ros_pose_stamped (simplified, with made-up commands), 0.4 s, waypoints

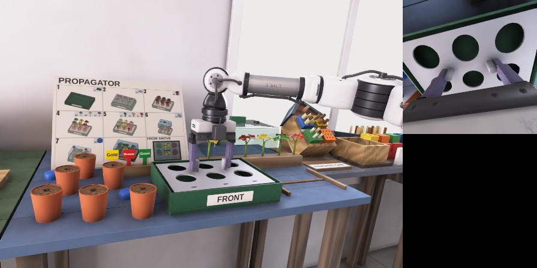R 744 385 68, -1 -1 -100, 23 -97 0, 95. Base. Camera 67 543 301, 96 -18 -21, -17 -98 8
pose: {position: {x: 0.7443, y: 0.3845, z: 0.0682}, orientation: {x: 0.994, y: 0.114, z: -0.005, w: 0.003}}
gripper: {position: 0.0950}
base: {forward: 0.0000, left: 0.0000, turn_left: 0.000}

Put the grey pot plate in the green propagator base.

pose: {position: {x: 0.7432, y: 0.3843, z: 0.0616}, orientation: {x: 0.994, y: 0.109, z: -0.005, w: 0.003}}
gripper: {position: 0.0850}
